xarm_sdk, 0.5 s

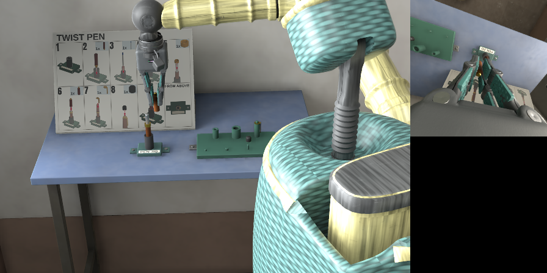R 748 131 179, -1 0 -100, 38 92 -1, 11. Camera -835 634 1049, 79 -32 -52, -39 -92 -3
arm.set_servo_cartesian([748.4, 131.0, 178.8, -179.6, -0.6, 157.6])
arm.set_gripper_position(86)

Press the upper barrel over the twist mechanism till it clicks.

arm.set_servo_cartesian([762.4, 156.3, 179.4, -180.0, -0.3, 157.5])
arm.set_gripper_position(0)
